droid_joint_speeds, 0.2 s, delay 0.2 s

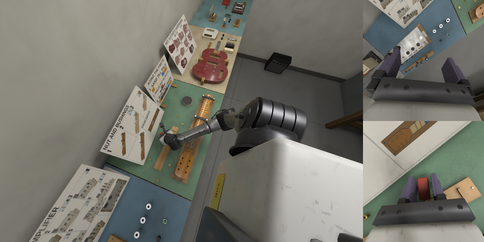R joints 0 31 -43 93 -26 -59 -94, 410 -274 37, 66 -29 -70, -40 -91 0, 33. L joints 38 113 -31 144 -74 63 -9, 293 376 534, 25 -16 -95, -74 -67 -8, 94. Torso joints 693. Base. Head -69 66. Camera 182 -56 889, 15 -39 -91, -93 -36 0

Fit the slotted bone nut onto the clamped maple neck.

[-0.14, 0.37, -0.01, 0.74, 0.35, -0.27, -0.29, 0.65, 0.00, 0.00, 0.00, 0.00, 0.00, 0.00, 0.00, 0.00, 0.000, 0.000, 0.000, 0.00, 0.00, 0.00]
